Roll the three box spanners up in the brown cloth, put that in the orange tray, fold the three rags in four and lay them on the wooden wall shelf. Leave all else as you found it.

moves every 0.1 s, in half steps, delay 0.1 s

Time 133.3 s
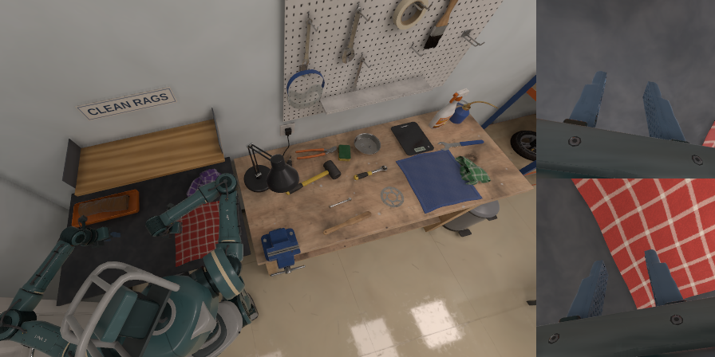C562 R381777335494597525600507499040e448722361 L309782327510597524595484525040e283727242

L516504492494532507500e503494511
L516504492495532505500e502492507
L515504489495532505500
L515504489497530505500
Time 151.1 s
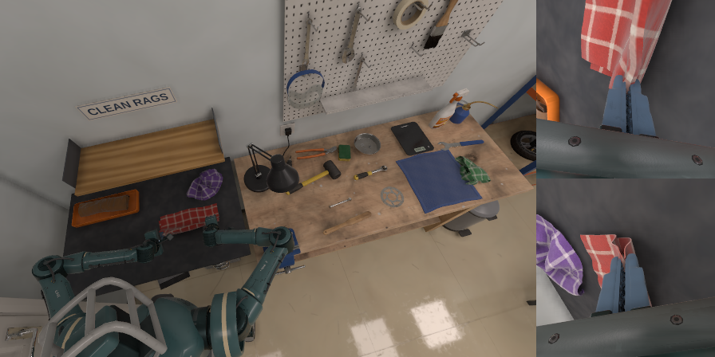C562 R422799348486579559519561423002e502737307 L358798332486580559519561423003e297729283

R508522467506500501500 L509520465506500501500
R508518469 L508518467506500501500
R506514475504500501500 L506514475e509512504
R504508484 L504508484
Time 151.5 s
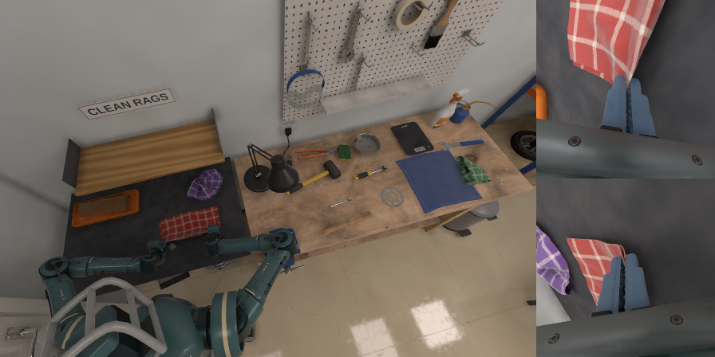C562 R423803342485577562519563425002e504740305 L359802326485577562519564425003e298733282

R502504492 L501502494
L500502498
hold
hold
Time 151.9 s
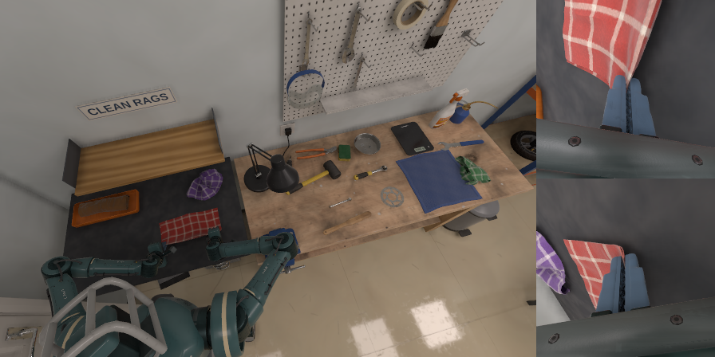C562 R424804339485577563518564426002e504741304 L360803324485577562519564425003e298733283

R499496506500500500514 L499496506502500500514
R498492510 L498492510
R498494508 L498492508500500500500
L500498502
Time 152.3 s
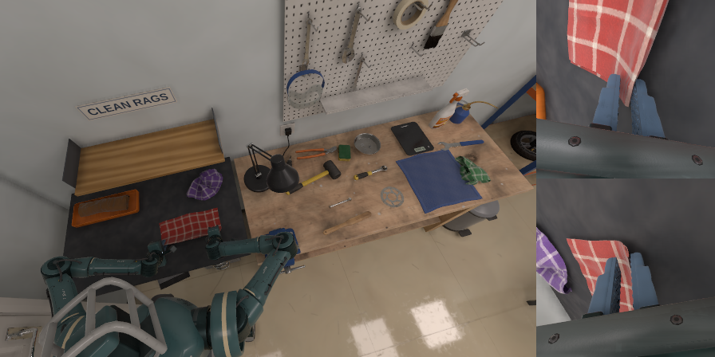C562 R424803341485577563518564426016e504741305 L359802325485576563519564426017e298733283

R501500494 L501500494
R503498486 L503500486
R508498477 L506498477
R507496471 L507496471
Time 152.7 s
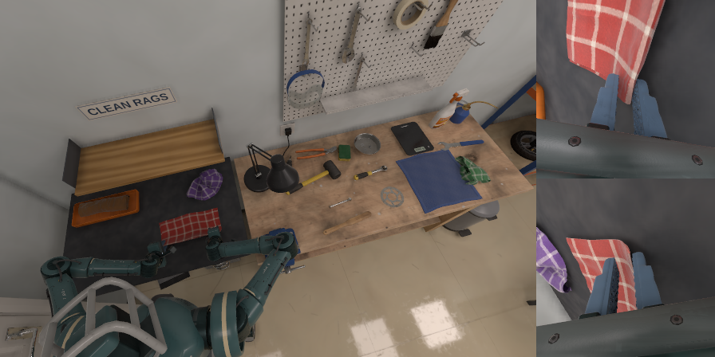C562 R424802339485577563518564426016e505741304 L360802323485577562519564426017e298733283

R506498475e505498497 L506496475
R504498483e504494501 L506498483
R502492490499498498500 L504494491497496497500
R503486495493494494500 L503484497493494494500
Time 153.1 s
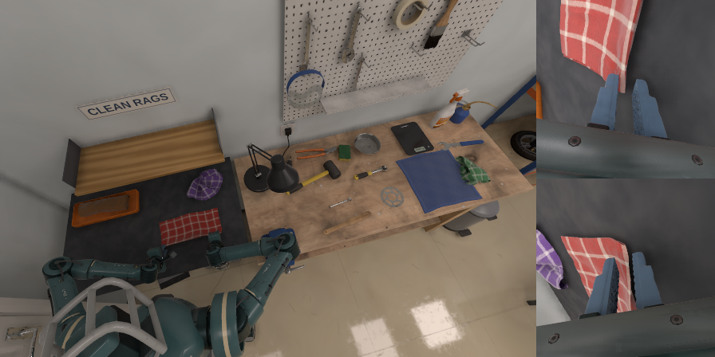C562 R425802334485577562519564426016e506741304 L361801318485577562519564425017e298734283

R505476495489486487500 L504470501490488489500
R506466493488480483500 L508462500485484486500
R505466495490476481500 L512464501484480484500e502472507
R506474501492474482500 L515470506485476484500e506482510
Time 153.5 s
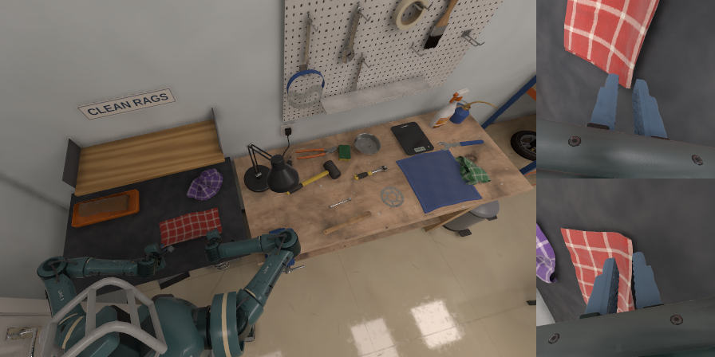C562 R426796333486583555534556424016e507735305 L363795318486583553532555423017e297731283

R504482509496472483500 L517480515487474484500e512496511
R502488515500470482500 L518490519489472485500e517502515
R504492516502470482500 L517496521491470487500e520504517
R502492515502470484534 L517496523493470488540
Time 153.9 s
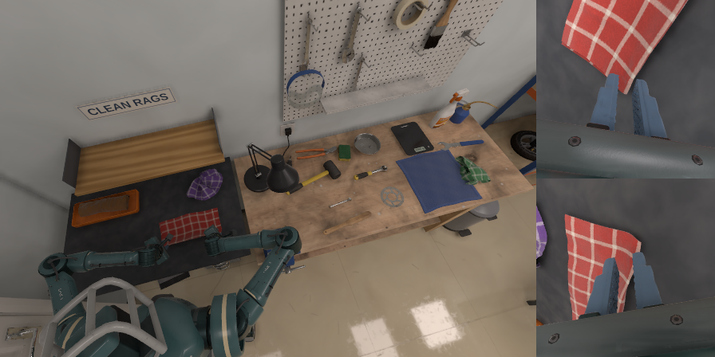C562 R427792335487586550557548433016e507728306 L366791321487590542553543427017e300729285

R502490515502470484500 L517496523493470488540
R502490515502468482500 L519496523491472487540
R504490517504468483500 L519496523491472487532
R502490517504468484500 L519498521493470488500
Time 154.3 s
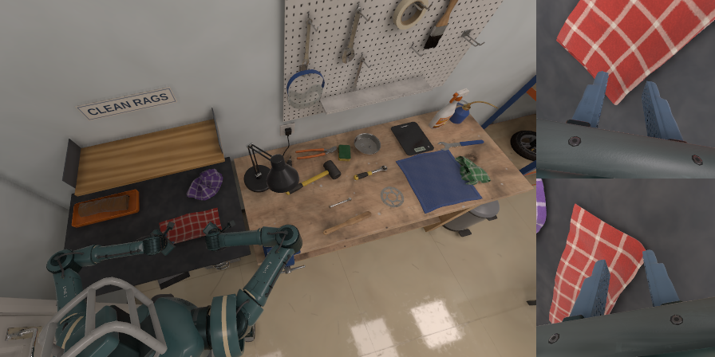C562 R428790338486587548577540450041e508723306 L371790326487593533572532438041e305730289

R504492516502470484500 L519496521493470486500
R504490516502470482500 L517496521493470486500
R502490515502470482500 L519496521493470488500
R502490515502468484500 L519496523493472488500
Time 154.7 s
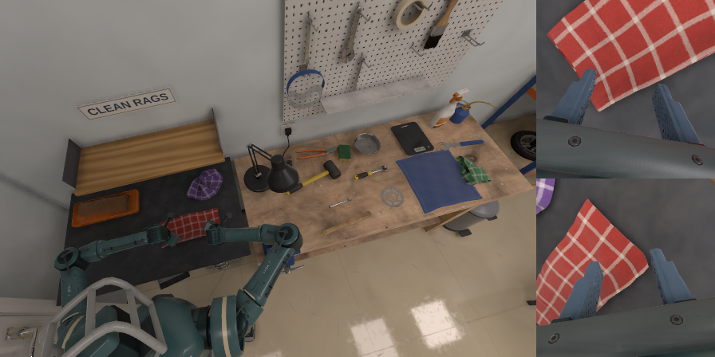C562 R429788342486588546591530470050e507719306 L375789330489596524587521455060e309732291

R502492515502468484500 L519496523493472488500
R504490516502470482500 L519496523491470487500e520500511
R502490515502470482500 L521500522491470487500
R502490515502468484500 L519506521492470490500
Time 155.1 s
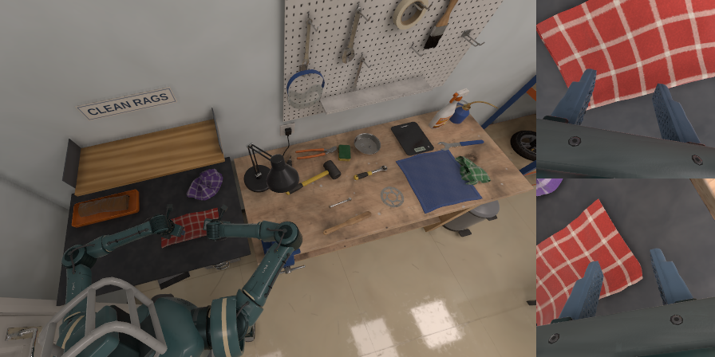C562 R429786345487589544599516496050e506714307 L380788336495599515597508478060e315734295

R502492517502468484500 L519516521494470492500
R504492516504470483500 L519522521493470494500
R504490516504470483500 L519524521493468494500
R504490516502470484500 L520524519493468496500
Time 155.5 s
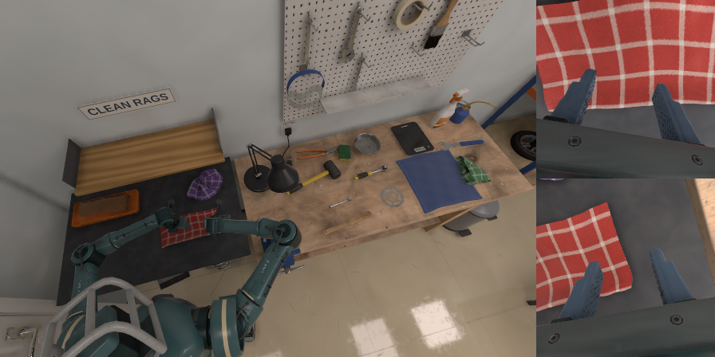C562 R430784349488590542598503520050e505711307 L384792341497600508600503501060e322737297

R502490515502470484500e491478502 L518524519491470496500
R502492515502472484500 L516522518493472496500
R501494511501480488500 L513516514495480497500
R502496507501488494500 L508510508497488497500
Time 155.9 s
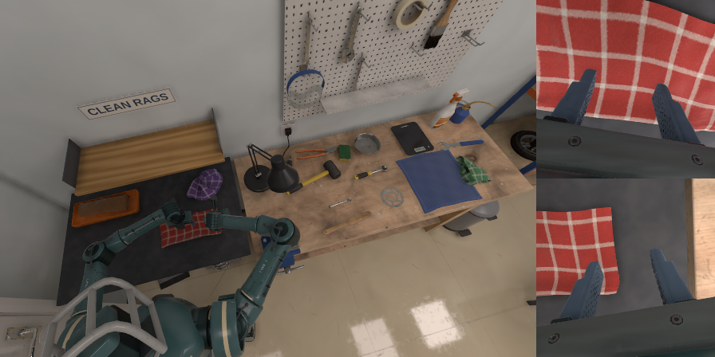C562 R431782352490591541592493538050e504708308 L387797344499600501598501520060e327740298

R501498502501494496500
R500498500500498498500 L501502502500498500500
hold
L500500500
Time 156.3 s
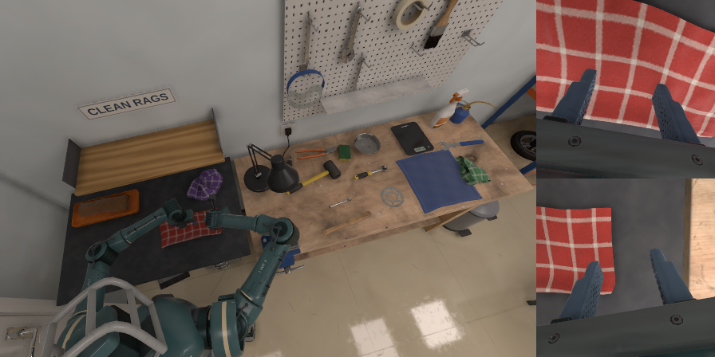C562 R431781352490591541590491542050e503707308 L388798345500600500597500524060e329741298

hold
L498504500
L498508500502498500500
L500516500
L500522500500496500500
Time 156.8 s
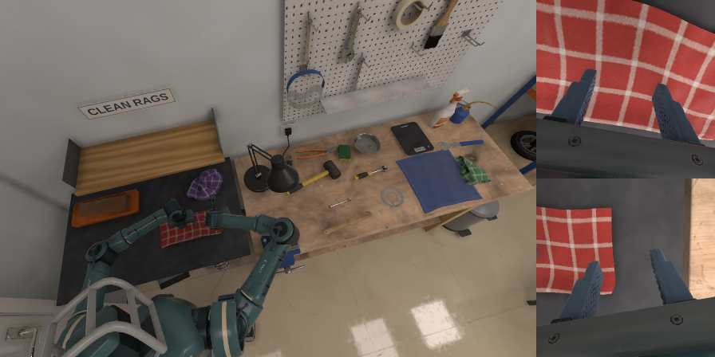C562 R431781352490591541591491541050e504707308 L388799345499600501597500525060e329741298

L500524500e502506499
L500522500500496498500e500506498
L502516500500496498500e500504498
L500512500
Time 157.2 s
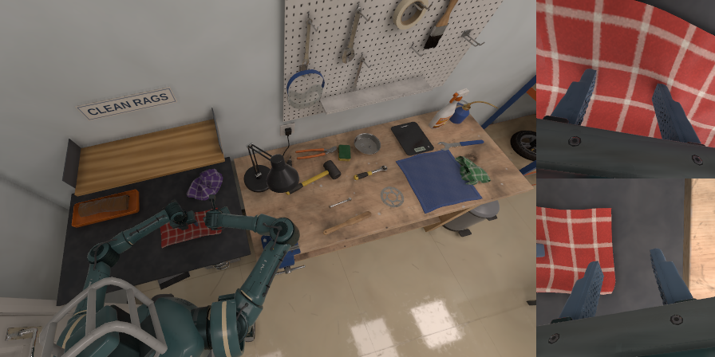C562 R431781352490591541591491541050e504707308 L388804345500600501596500528060e329743298

hold
L500502500
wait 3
L500502500
L500506500
L500508500
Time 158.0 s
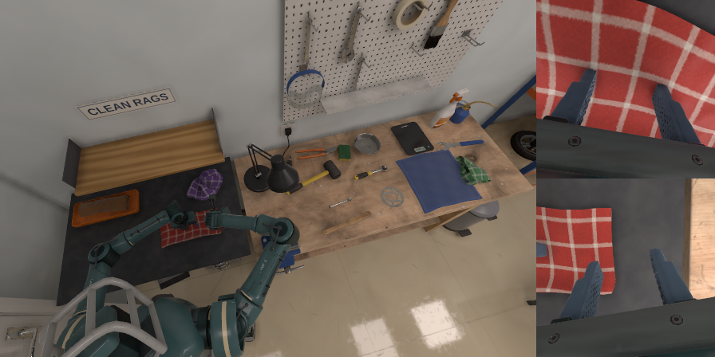C562 R431781352490591541591491541050e503707308 L388805345500600501596499528060e330743298

L500510500
hold
L500510500500500502494
L500508500
hold
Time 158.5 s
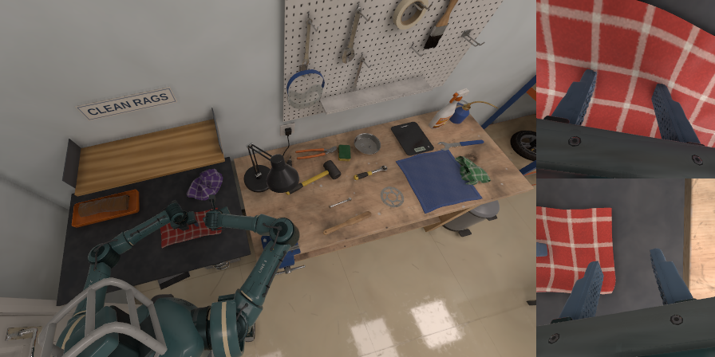C562 R431781352490591541591491541050e503707308 L389805345501600501596499528055e330744298

hold
L496508499500498502494
hold
hold
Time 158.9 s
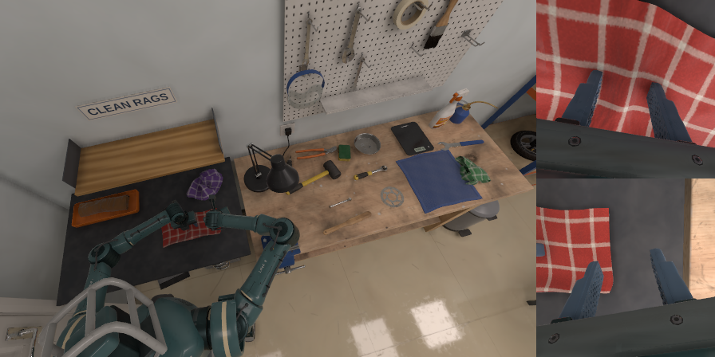C562 R431781352490591541591491541050e503707308 L389805345500600501596499528048e330744298

hold
L496510499498500501493
hold
L497510497500500502500
hold
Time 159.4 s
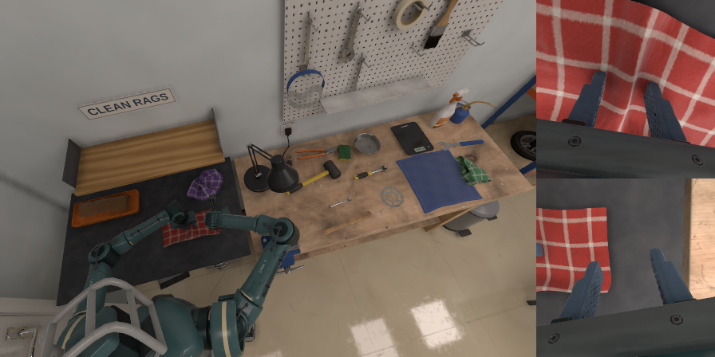C562 R431781352490591541591491541050e503707308 L389805345501600501596499528042e330744298

L497508497500500502494
hold
L498510500
hold
L498508500498500501494
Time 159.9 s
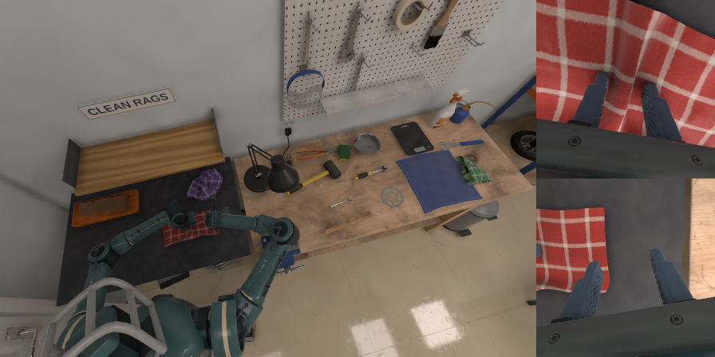C562 R431781352490591541591491541050e503707308 L389805345500600501596499528036e330744298

hold
hold
hold
L496510499500500500494
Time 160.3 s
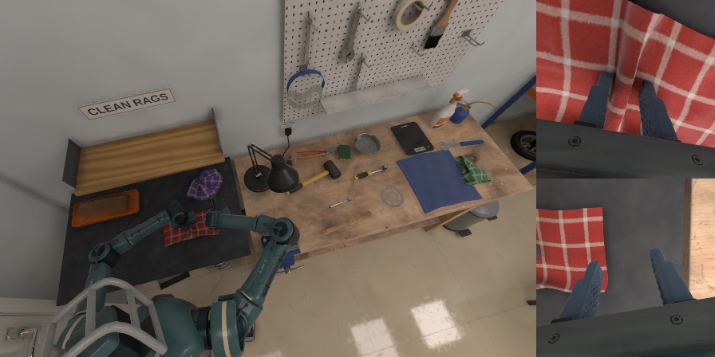C562 R431781352490591541591491541050e504707308 L389805345500600500596499528030e330744298

hold
L497508497500500502500
hold
L498510500500500502493
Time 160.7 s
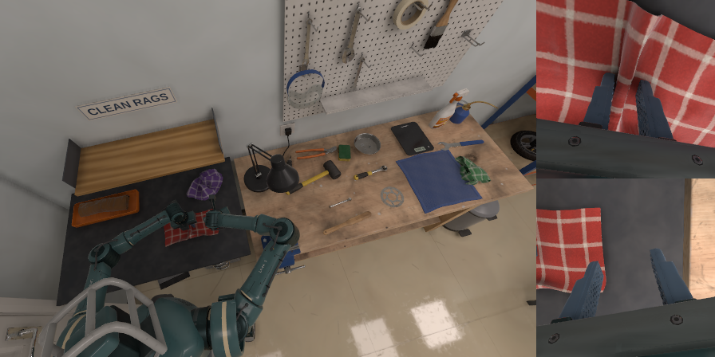C562 R431781352490591541591491541050e504707308 L389805345501600501596499528024e330744298

hold
hold
L496508499
L496508499500500502491
L496508499500500502491
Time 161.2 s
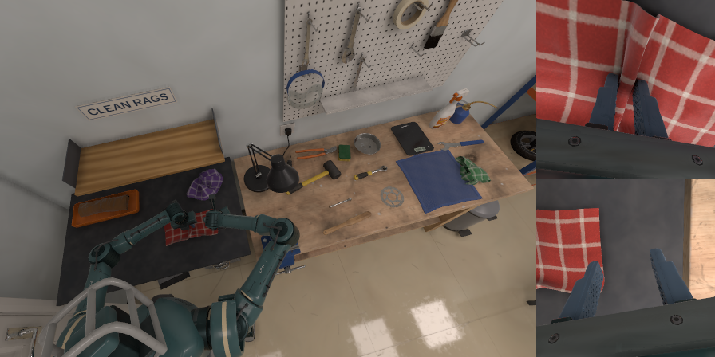C562 R431781352490591541591491541050e504707308 L389805345501600501596499528018e330744298

L497510497500500502494
L497510497498500501494
L498508500498500500500
hold
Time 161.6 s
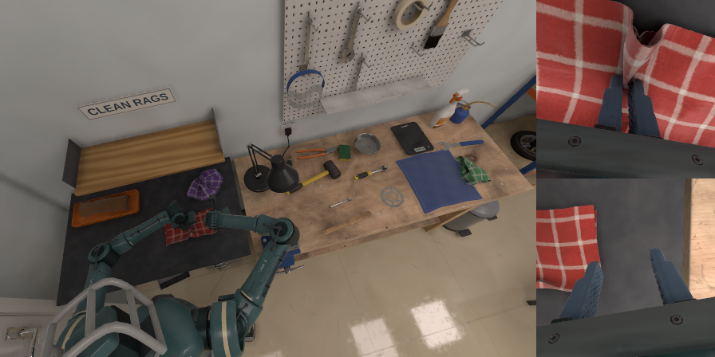C562 R431781352490591541591491541050e503707308 L388805345500600501596500528008e330744298

hold
hold
L500510498
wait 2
L500498500
L498494500
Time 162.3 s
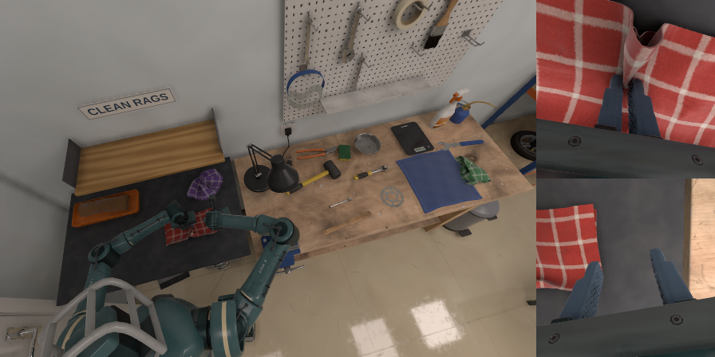C562 R431781352490591541591491541050e503707308 L388805345500600501596500528008e330744298

L500482500
L500468498
L500458500
L500456500
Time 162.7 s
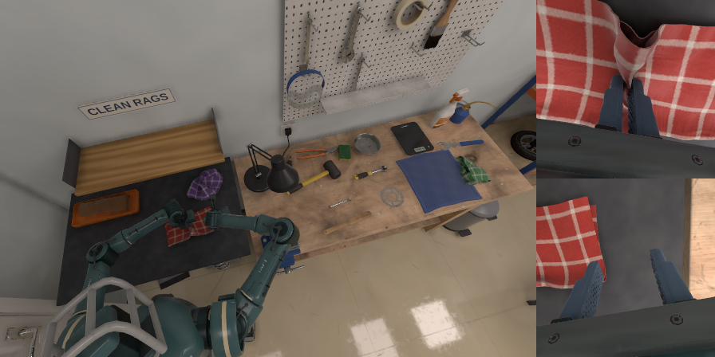C562 R431781352490591541591491541050e504707308 L388800345500600500596500528007e329742298

L500456500500498502500
L500456500
L502456500
L500454500
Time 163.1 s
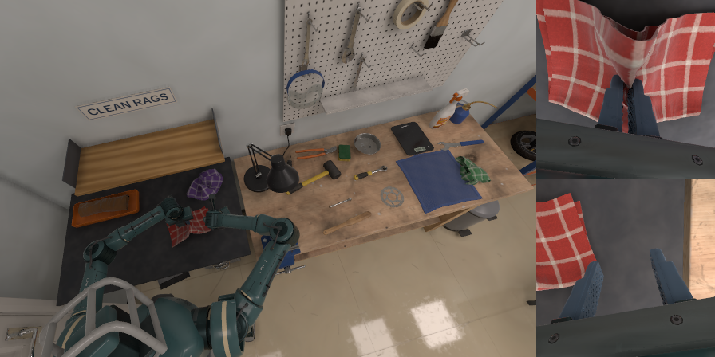C562 R431781352490591541591491541050e504707308 L388790345499600500596500528007e329738299

L498456500500504500500
L496456501502506500500
L492456500502510500500e489474501
L489458501503514503500e489470501
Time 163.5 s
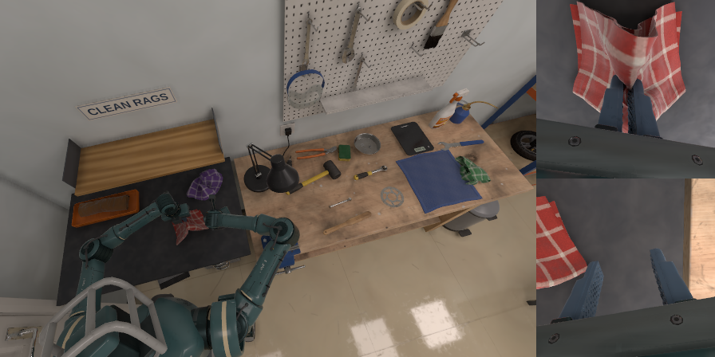C562 R431781352490591541591491541050e504707308 L388780345499600501597500525007e328733300

L487458501505516503500
L488458499506514501500
L489460501506514501500
L489462501505514503500
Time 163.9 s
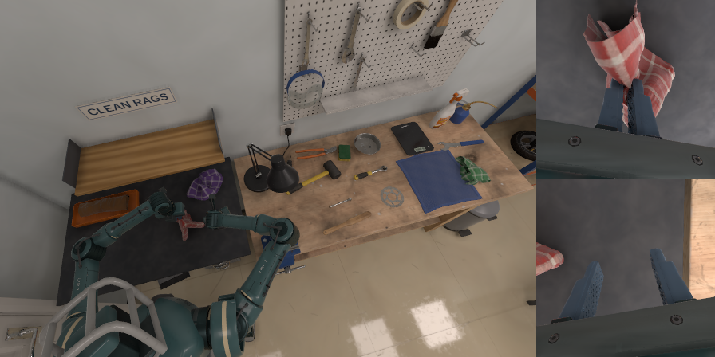C562 R431781352490591541591491541050e504707308 L385771345498600506599501514007e325728300

L492470500503510503500
L496482501502506500500
L498492501
hold
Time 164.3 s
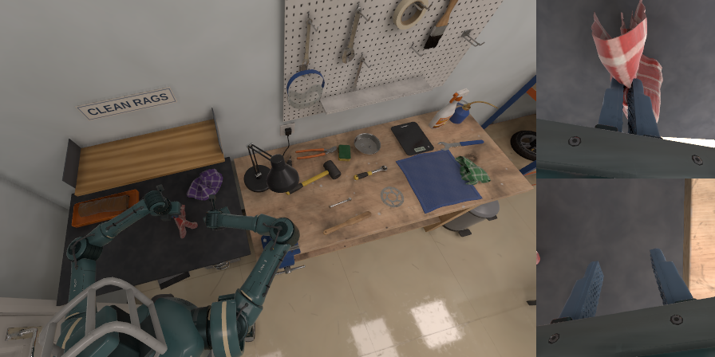C562 R431781352490591541591491541050e504707308 L383765345497600508600502507007e323724300

hold
hold
hold
hold
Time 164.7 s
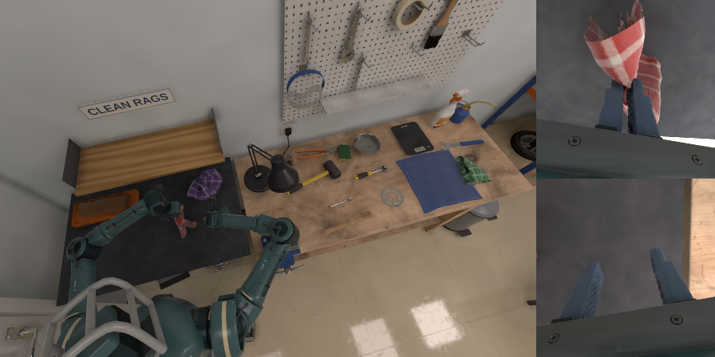C562 R431781352490591541591491541050e503707308 L383765345497600508600502507007e323724300

hold
hold
hold
hold
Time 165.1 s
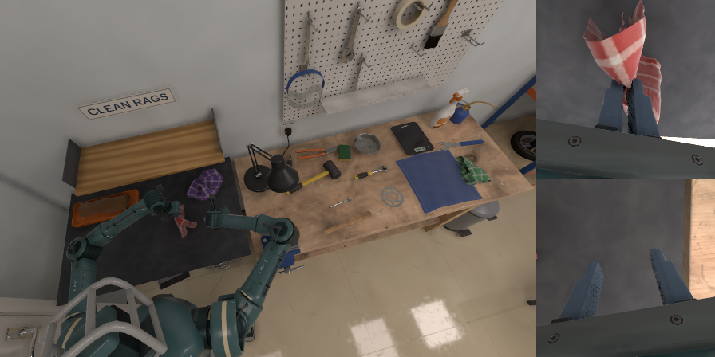C562 R431781352490591541591491541050e503707308 L383765345497600508600502507007e323724300

hold
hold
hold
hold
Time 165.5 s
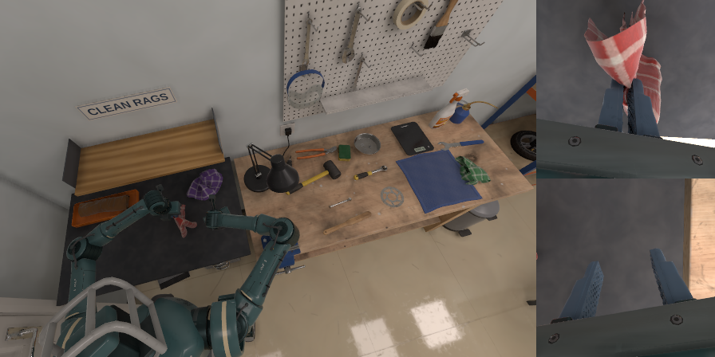C562 R431781352490591541591491541050e503707308 L383765345497600508600502507007e323724300

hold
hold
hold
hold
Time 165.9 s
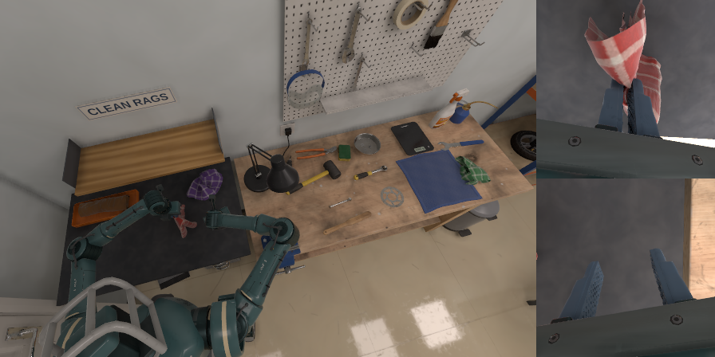C562 R431781352490591541591491541050e503707308 L383765345497600508600502507007e323724300

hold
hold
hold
L499494498502496500500
L495484497504490499500
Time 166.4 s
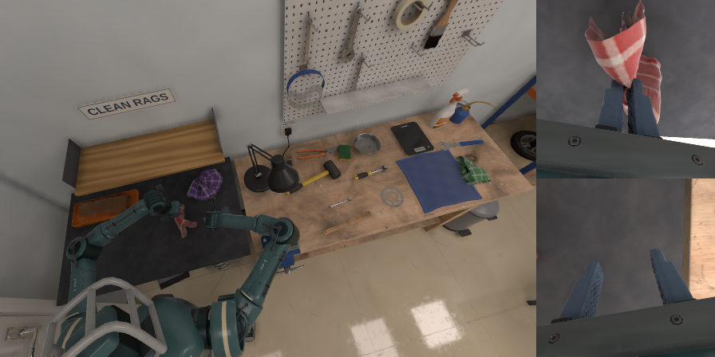C562 R431781352490591541591491541050e503707308 L383765345497600508600502507007e323724300

L491470494507482498500
L488460491507474496500
L486454490510470494500e479474493
L484452488511468497500e478464490
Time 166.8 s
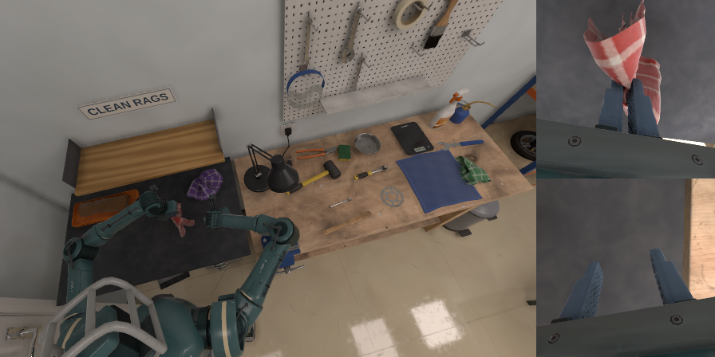C562 R431781352490591541591491541050e503707308 L382759344498599512598500520007e321722299

L484450488511468497500e476456488
L486452488509468496500e480464489
L484452490510468494500e481460487
L484450490512468495500e481454485
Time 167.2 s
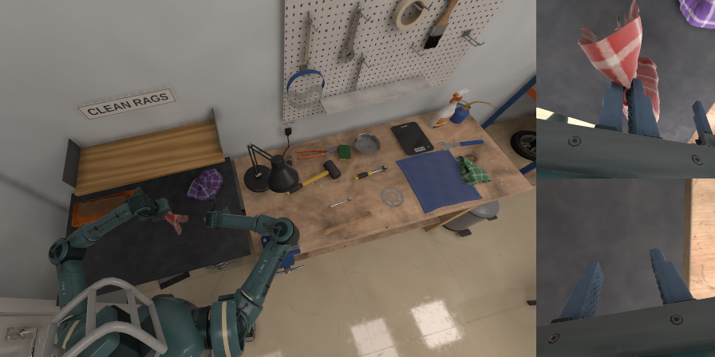C562 R431781352490591541591491541050e504707308 L378749341497598520590494543007e316714296

R500502500 L484450488511468497500e485460486
L484450488509468496500e487458484
L482450489510468494500e483454479
L479450493512470495500e484458480
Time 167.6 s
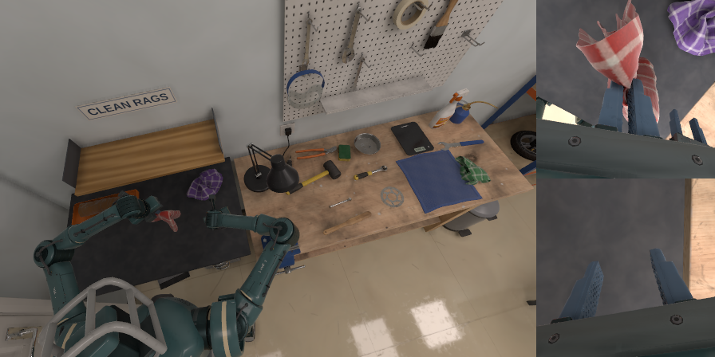C562 R431782352490591541591491541050e503707308 L375738339495596527576487563008e312705293

L474450496514472493500
L471448499517474490500
L466446504519474488500
L464446503519474488500
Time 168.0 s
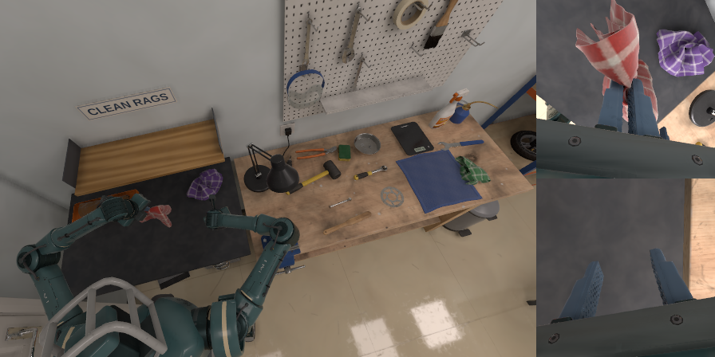C562 R431782352490591541591491541050e503707308 L369726338494593536560475576008e307698288

L464446503519474488500
L464446503521476489500
L462446503521476489500
L462446503519476488500
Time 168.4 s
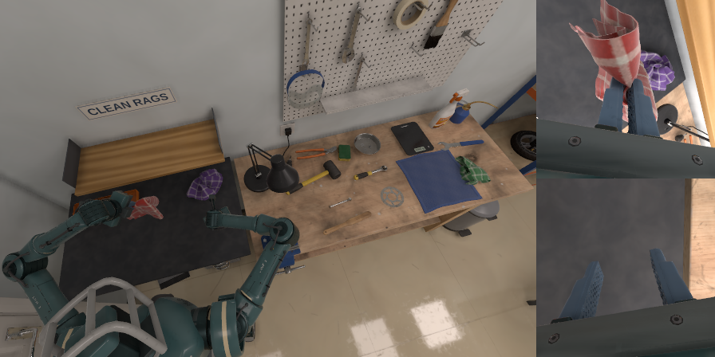C562 R431782352490591541591491541050e503707308 L360713339494586550539456581007e300695281

L462446503519474490500
L464446503519474490500
L464446503521476489500e484482473
L462444503521476489500
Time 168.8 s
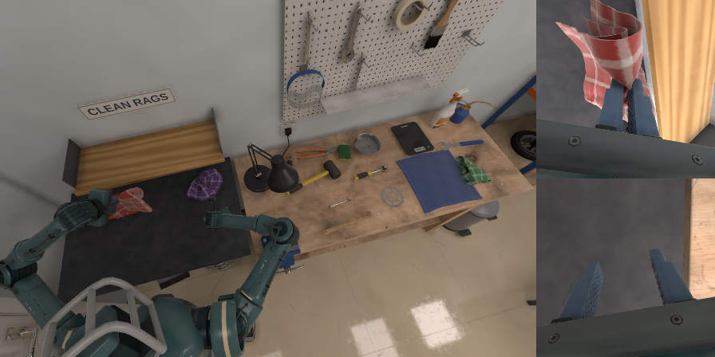C562 R431782352490591541591491541050e503707308 L353702339491580559521443580004e298693278

L461444500519474488500
L462448505519476488500
L461454515521480491500
L458462529520482493500
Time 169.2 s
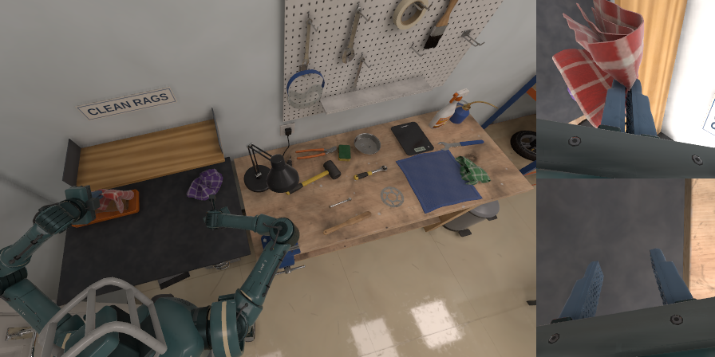C562 R431782352490591541591491541050e503707308 L345690340486571569501431572004e295690273

L455476549517488496500
L452488568517494498500
L451494579516496500500
L451496579516496500500
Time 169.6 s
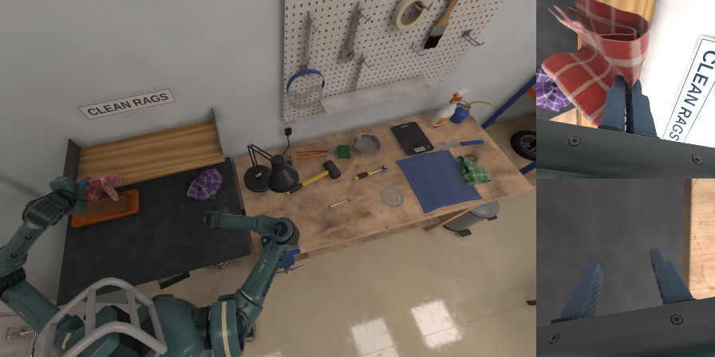C562 R431782352490591541591491541050e503707308 L335684350482562576492422561004e293691272

L451496579516498500500
L453496579516498500500
L455496580516498502500
L461498581516498502500
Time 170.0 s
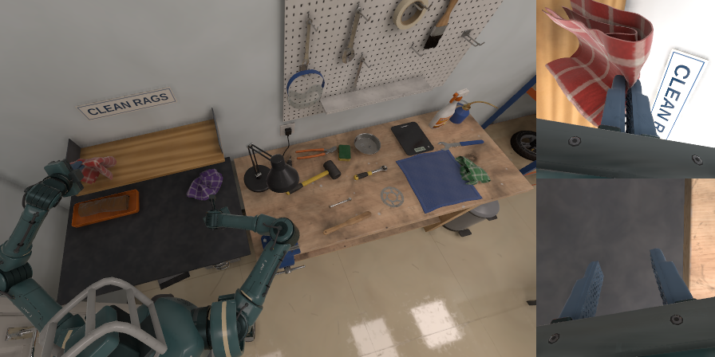C562 R431781352490591541591491541050e503707308 L323683370480551583489414550004e294697276

L468502585512498501500e522508526
L474504586510500502500e531502533
L478506587510500502500e538502536
L480508588510500502500e547502543
